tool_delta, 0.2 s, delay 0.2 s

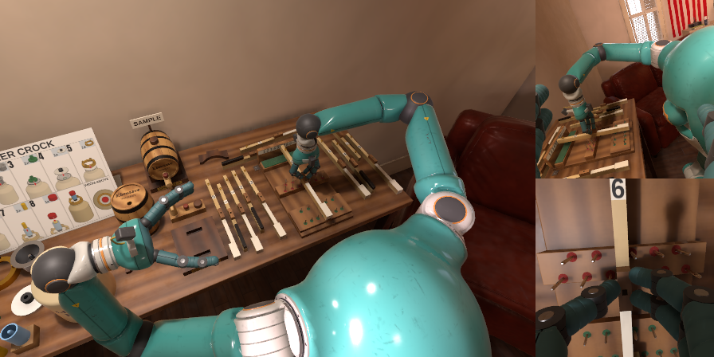R 121 798 715, 4 99 12, 91 -8 40, 7, tips 0 -12 145, 12 12 147, -12 12 146. L -134 500 322, 90 7 42, 38 35 -86, 126, tips 0 75 145, 12 -74 147, -12 -74 147. Base. Camera 893, 0 75 66, 100 0 0

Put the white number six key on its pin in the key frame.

R499500504500502500493t500509496i500492497m500492497 L500500500
